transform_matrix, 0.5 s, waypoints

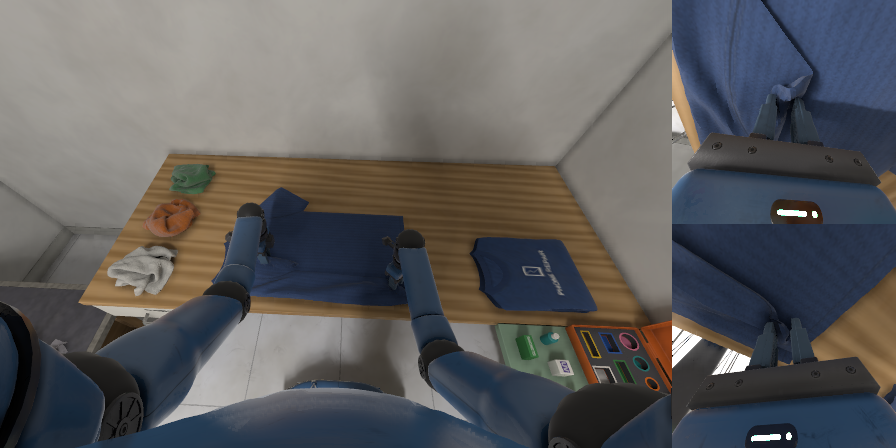R 490 -181 830, -10 0 -100, 68 -73 -7, 22. L 564 284 829, -9 0 -100, 100 1 -9, 24. Base. Head 3 54. Camera 102 4 1698, 58 3 -81, 5 -100 0
right matrix: 0.729 0.678 -0.096 0.490 0.681 -0.732 0.004 -0.181 -0.068 -0.068 -0.995 0.830; gripper: 0.022
left matrix: -0.005 0.996 -0.094 0.564 1.000 0.005 0.001 0.284 0.001 -0.094 -0.996 0.829; gripper: 0.024
base: 0.000 0.000 0.000
head: 0.051 0.950

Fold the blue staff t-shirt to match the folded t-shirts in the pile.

right matrix: 0.731 0.679 -0.071 0.498 0.681 -0.732 0.006 -0.192 -0.048 -0.053 -0.997 0.830; gripper: 0.033
left matrix: -0.005 0.998 -0.060 0.579 1.000 0.006 0.003 0.284 0.003 -0.060 -0.998 0.831; gripper: 0.034
head: 0.050 0.950
